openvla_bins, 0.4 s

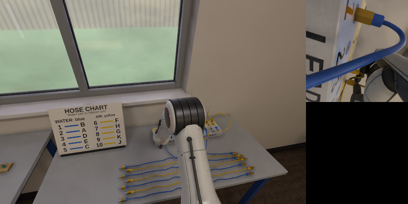R 195 153 1031, 83 7 56, -44 -54 72, 0, tips 22 52 155, 26 78 159, 9 64 89, -14 62 80, -32 59 72. Base. Camera 775, 0 -83 -56

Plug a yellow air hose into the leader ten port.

127 136 131 122 120 138 0 128 128 128 128 128 128 128 128 128 128 128 128 128 128 128 128 128 128
